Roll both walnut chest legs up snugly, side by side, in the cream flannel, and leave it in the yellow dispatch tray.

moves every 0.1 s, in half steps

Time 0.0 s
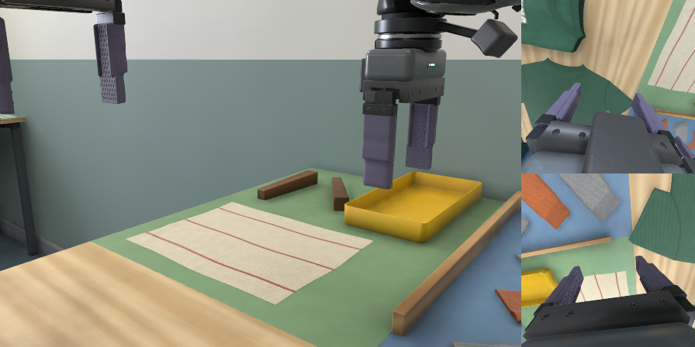C515 R538535374500600500435500424094e606483324 L456514357500600500565500576094e475481272

hold
B502498499
B508494496
B515489492
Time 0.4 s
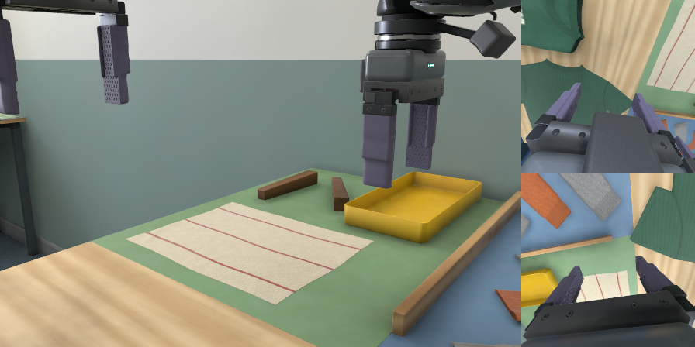C515 R539535376500600500435500424094e606483325 L456514360500600500565500576094e475481274

B522483488
B529478484
B536473481
B541469478
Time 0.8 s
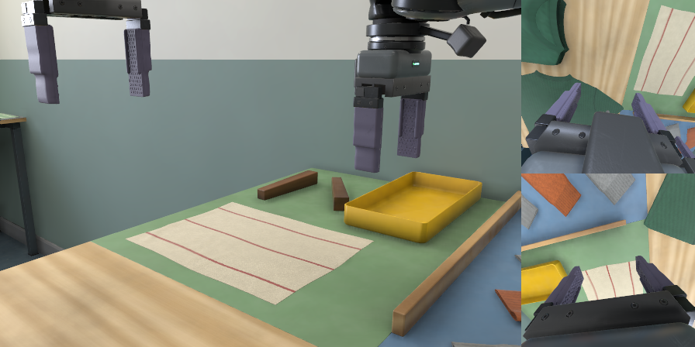C515 R540535393500600500431500428094e605483337 L457514381500600500569500572094e471481293

B545465475
B548462473
B551461472
B552460471
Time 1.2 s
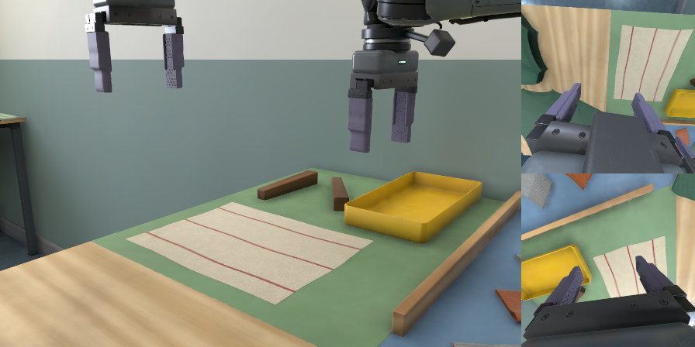C515 R545535420500600500425500434094e605483358 L461514415500600500575500566094e468481325

B553459471
B552459472
B551460472
B548462473
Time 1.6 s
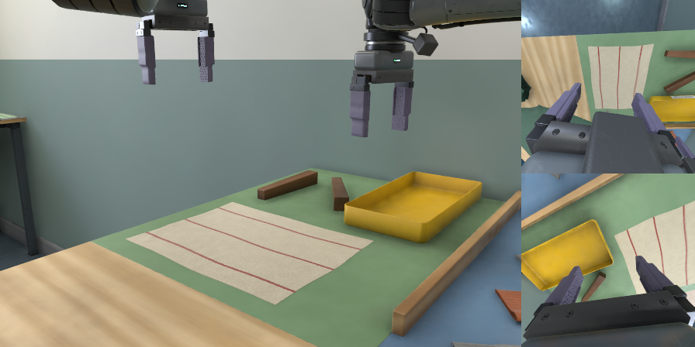C515 R552535448500600500419500441094e606483381 L468513451500600500581500559094e467481360

B545465475
B541469478
B536473481
B529477484
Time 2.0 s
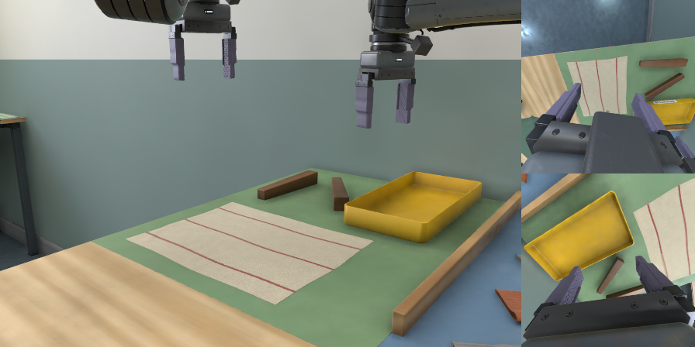C515 R559535469500600500416500446094e609483399 L475513477500600500584500554094e468481388

B523482487
B516488491
B509494495
hold
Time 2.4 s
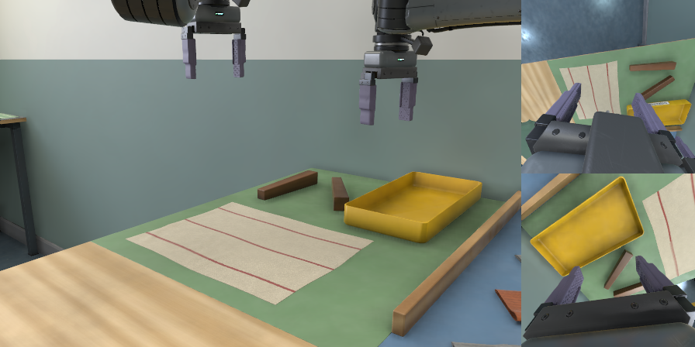C515 R562535476500600500414500449094e611483406 L479513486500600500586500552094e470481399

hold
hold
hold
hold
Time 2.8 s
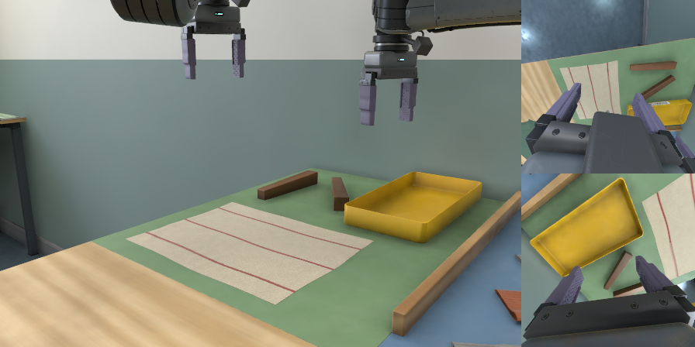C515 R562535475500600500414500448094e611483406 L479513485500600500586500552094e470481399

hold
R497514503500488500471 L501514496500500500460
R493530509500474500500 L500532489500500500460
R486544514500452500500 L498560475500502500460
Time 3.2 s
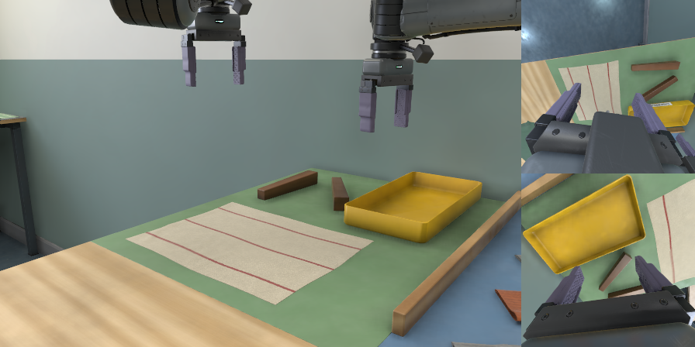C515 R561539476500600500423500436085e607484405 L479518484500600500586500551094e470482397

R481552519500432500500 L498582465500506500500
R483550517500420500500 L498588446500512500460
R486544515500414500500 L496578429500522500460
R488538513502414499500 L497554418500546500469
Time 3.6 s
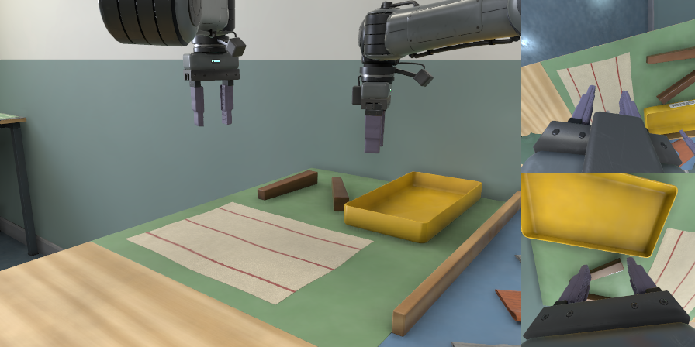C515 R558550480500600499475499403065e593487400 L478536471500600500592500538038e472487384

R489532512503414501500 L497530418500572500500
R489528512501414502500 L499514424500584500500
R488526513500414500500 L497508427500586500500
R486524515502414499500 L497506420500584500500
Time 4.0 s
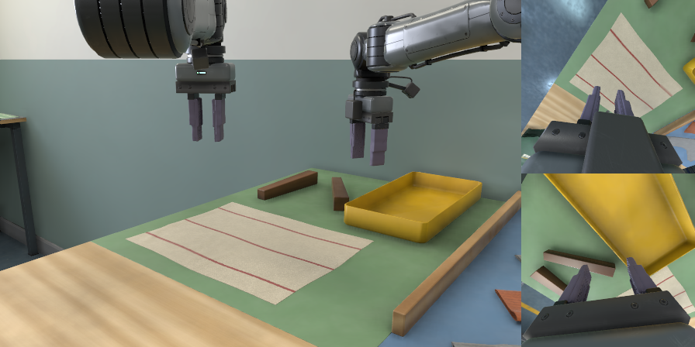C515 R555557483500600500540500409065e587487400 L477539453500600500597500475029e473491365

R484526516500414500500 L496506406500576500500
R481530519500414500500 L496504393500558500500
R476532528501414502500 L495502389500540500500
R465534540501418502500 L496500393498526501500
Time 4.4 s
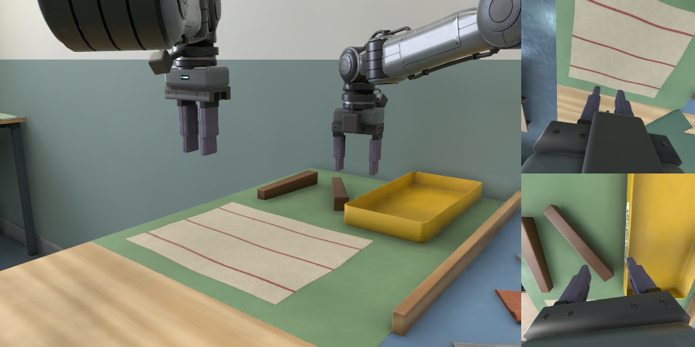C515 R550564488500600500588500453065e586489406 L476540429500600501579500439029e474489342

R455532548500426500500e485510565 L496500404498516501500
R460522544500446500500 L497500431500508500500
R474514528500468500500 L497500456
R490506514501484502500 L500500481
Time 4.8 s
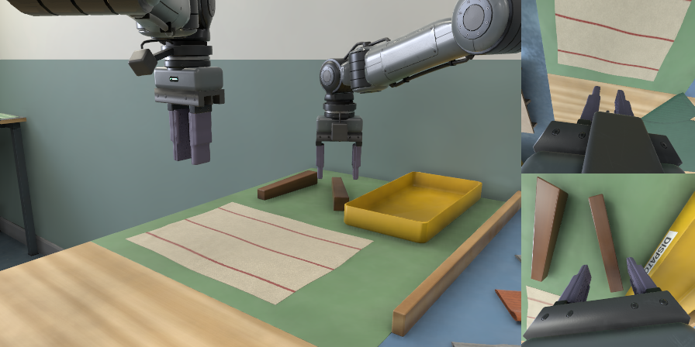C515 R543568496500600500599500488065e583491419 L475540416500600500575500434029e474484326

L501502496
hold
R499500498 L500500500
hold
hold
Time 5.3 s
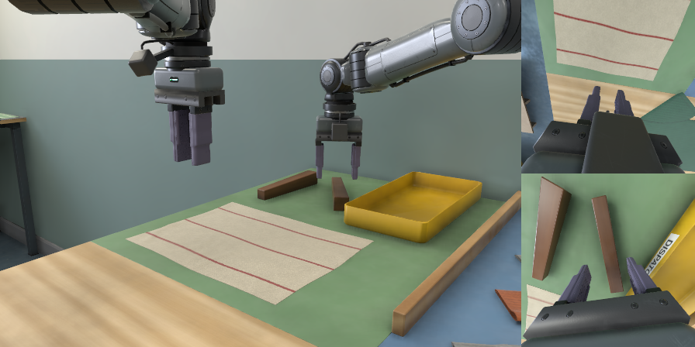C515 R542568497499600500599501489065e582491419 L476540416500600500576500435029e474484325

hold
hold
R499500498
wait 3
R504510505
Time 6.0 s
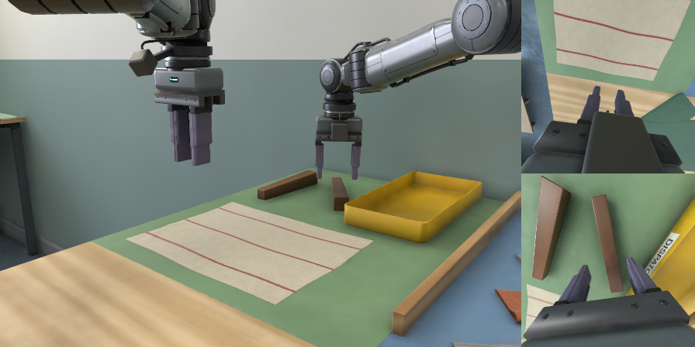C515 R542568496499600500599501489065e583491418 L476540416500600500576500435029e474484325

R509520507
R508532506502498499500
R506540504502498499460
R503536503500500500460
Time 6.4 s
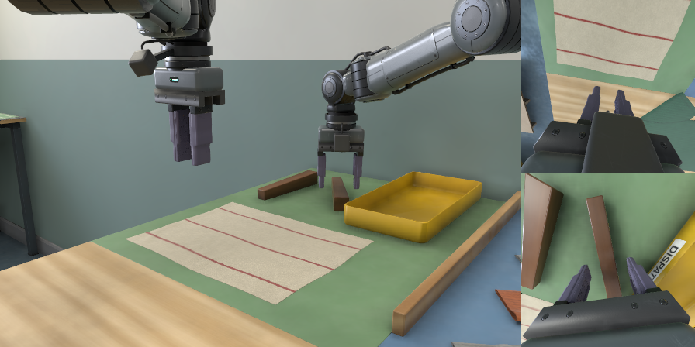C515 R544575497500600500599500489065e583491421 L476540416500600500576500435029e474484325

R498526501500500500460
R499514498
R500504500500500500460
R500500500500500500460
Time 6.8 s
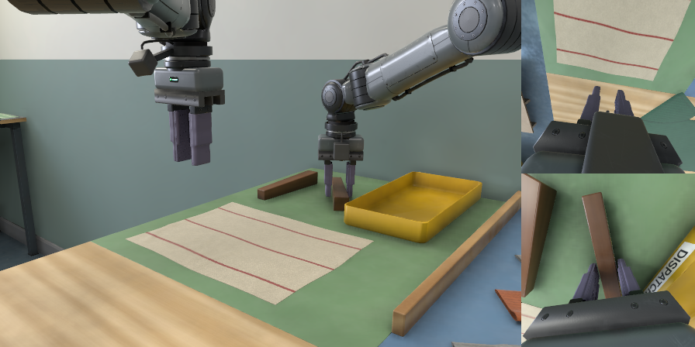C515 R544579497500600500599500489029e583491423 L476540416500600500576500435029e474484325

R500498500500500500471
hold
hold
hold
R491486503500506500500
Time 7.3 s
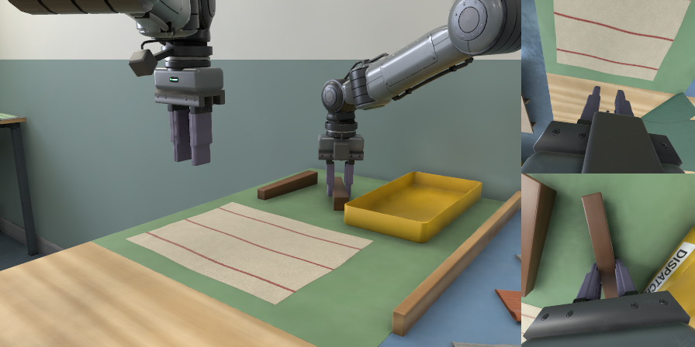C515 R544578498500600500599500489028e583491423 L476540416500600500576500435029e474484325

R481476507500514500500
R466482512500530500500
R457492515500546500500
R451498517500552500500
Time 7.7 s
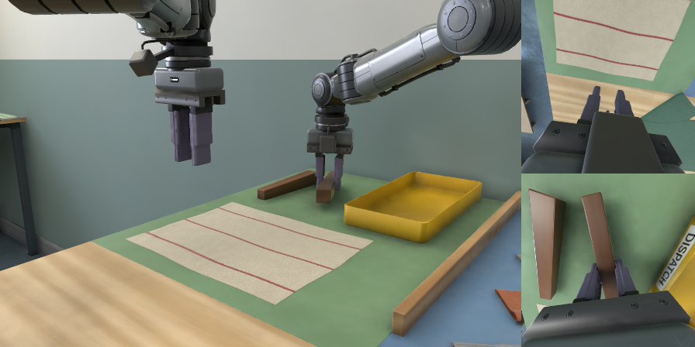C515 R537575500500600500595500467028e579491425 L476540416500600500576500435029e474484325

R453500517500550500500
R455502516500546500500
R455504516500542500500
R466512512500530500500
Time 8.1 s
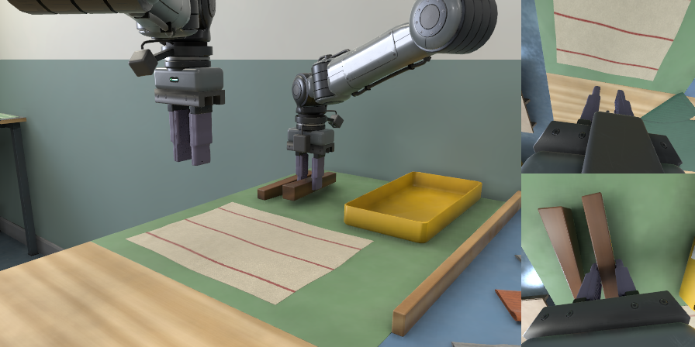C515 R527576503500600500577500436028e570490430 L476540416500600500576500435029e474484325

R479520507500516500510e471496514
R492514503502506499508e483498506
hold
hold
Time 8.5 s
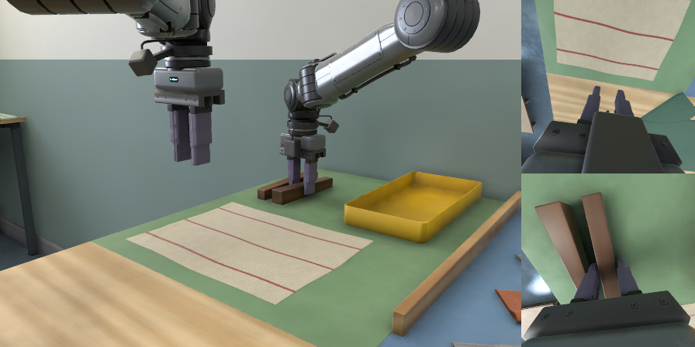C515 R524578504500600500572500430038e566489432 L475540416500600500576500435029e474484325

hold
hold
hold
hold
hold
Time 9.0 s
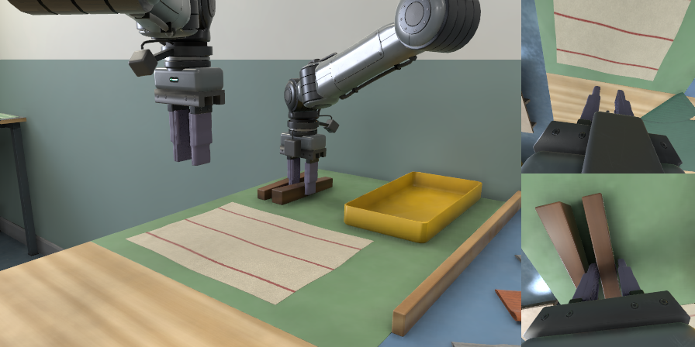C515 R524578504500600500572500430036e566489432 L476540416500600500576500435029e474484325

R500500500500500500464
hold
hold
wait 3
R504486505
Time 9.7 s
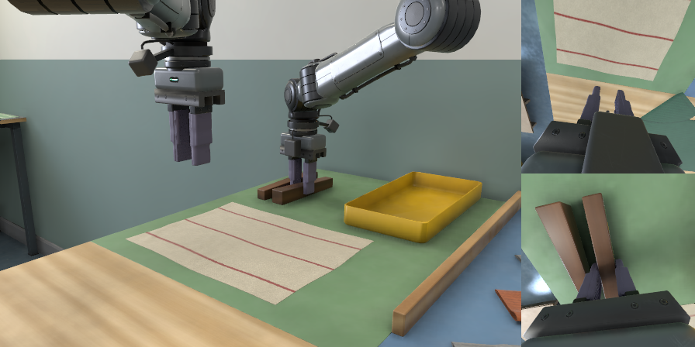C515 R524578504500600500572500430028e566489432 L476540416500600500576500435029e474484325

R510476511
R526484527498502501500
R537498540498506501500
R529510534
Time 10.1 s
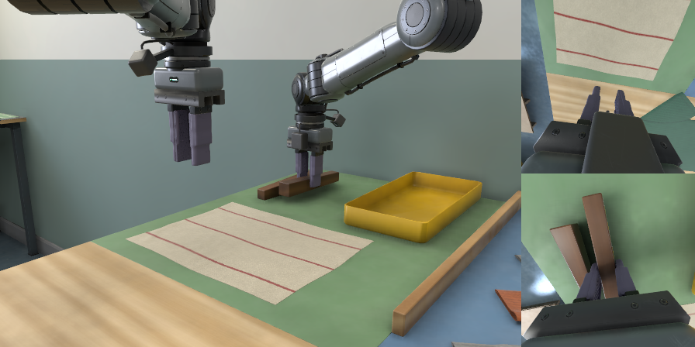C515 R529576510500600499570500429028e567489434 L476540416500600500576500435029e474484325

R514520516502502499510
R503516503502500499508
hold
R500500500
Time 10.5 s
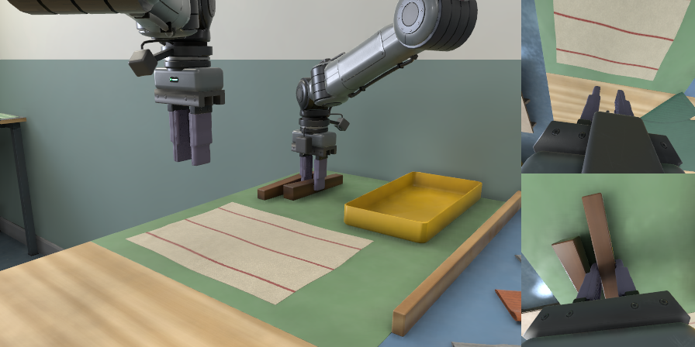C515 R531578512500600500570500428028e567489436 L476540416500600500576500435029e474484325

R500500500
hold
hold
hold
R500500500500500500464
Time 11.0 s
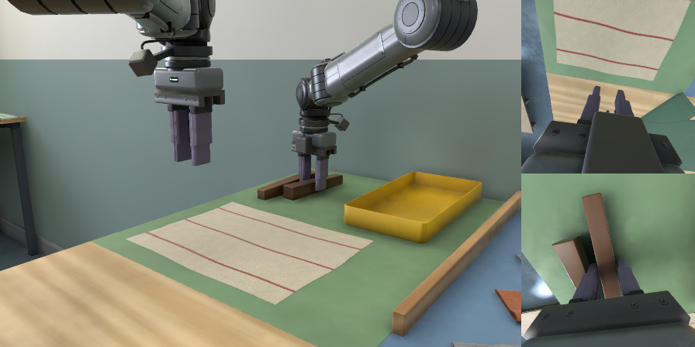C515 R531578512500600500570500428036e567489436 L476540416500600500576500435029e474484325

hold
hold
hold
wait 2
R496486495
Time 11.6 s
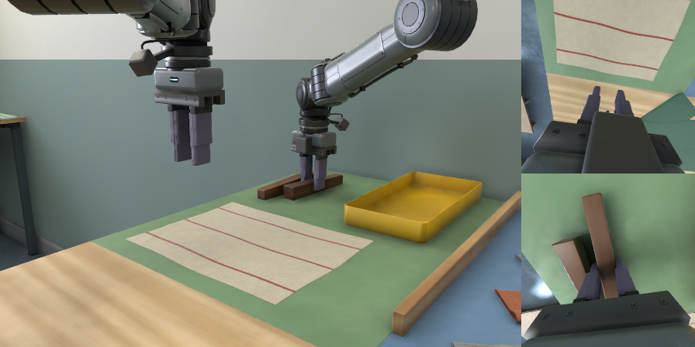C515 R531578512500600500570500428028e567489436 L476540416500600500576500435029e474484325

R489476487
R473484471500496500500
R462498458
R469512466500498500500
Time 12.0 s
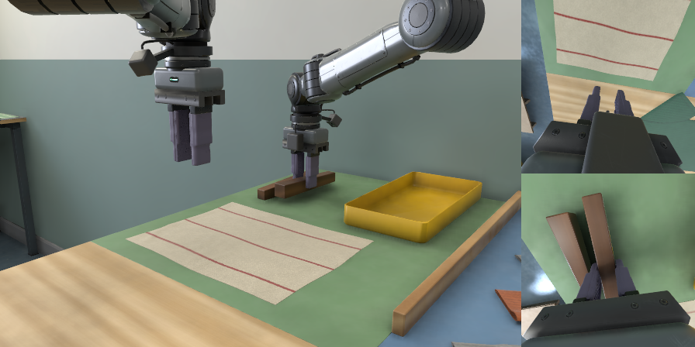C515 R525576505500600500571500430028e568490432 L475540416500600500576500435029e474484325

R486522484500498500510
R495514498500498500508
R498504501
hold
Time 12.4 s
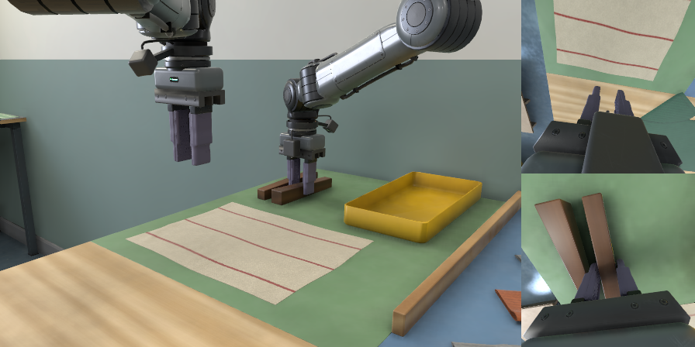C515 R524578504500600500572500431036e567489432 L476540416500600500576500435029e474484325

hold
hold
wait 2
R500484500
R500468500500500500540
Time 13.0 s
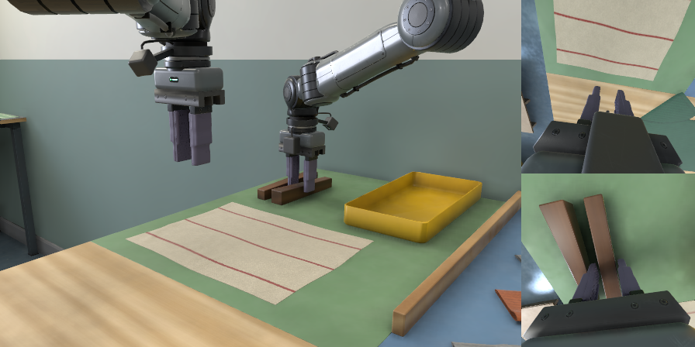C515 R524576504500600500572500431036e567490432 L475540416500600500576500435029e474484325

R499464504498500501540
R495466510498502501540
R491478518500502500540
R492494520500500500540
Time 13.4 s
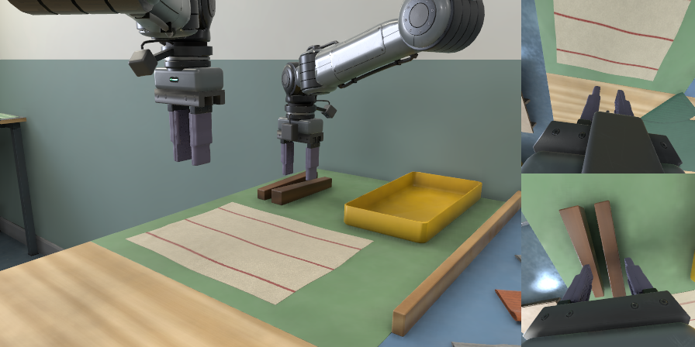C515 R523570507500600500571500430066e568490432 L476540416500600500576500435029e474484325

R492502520500498500536
R492504520500500500500
R496518512
R498534505500500500460e481494511
